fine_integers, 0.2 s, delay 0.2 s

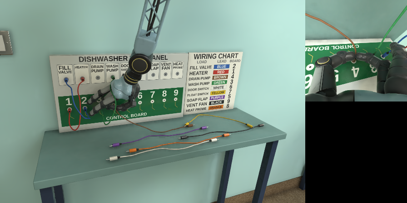R 864 183 101, 53 10 -84, 21 95 24, 0, tips 0 -13 157, 30 102 172, 0 8 158, -30 104 172. Camera 116 626 450, 70 -62 -34, -65 -76 3
86424,18296,10071,3601,25618,2433,0,0,-1319,15744,3034,10245,17241,0,836,15804,-3034,10353,17188

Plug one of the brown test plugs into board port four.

86385,18439,10136,3597,25605,2406,2530,0,-2479,15798,3034,12447,15687,0,2291,15982,-3034,12425,15678
